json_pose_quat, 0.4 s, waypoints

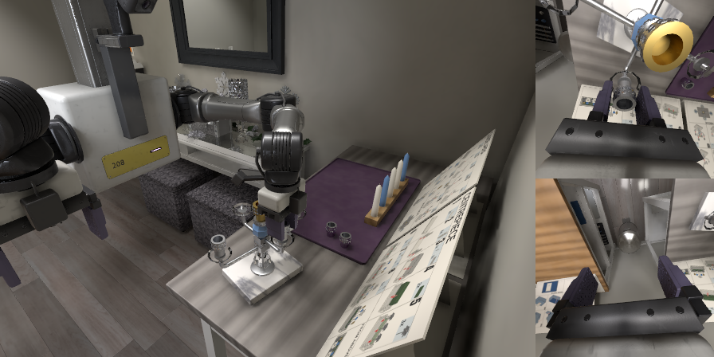R 500 -340 332, 0 0 -100, 0 100 0, 94. L 612 10 198, 0 0 -100, -1 100 0, 37. Base. Camera 905 -400 593, -55 68 -48, 79 62 -2
{"right": {"position": [0.500, -0.340, 0.332], "rotation": [0.001, 0.000, -1.000, 0.000], "gripper": 0.094}, "left": {"position": [0.612, 0.010, 0.198], "rotation": [0.001, -0.006, 1.000, 0.001], "gripper": 0.037}, "base": [0.000, 0.000, 0.000]}

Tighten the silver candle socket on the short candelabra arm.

{"left": {"rotation": [0.001, -0.432, 0.902, -0.001]}}
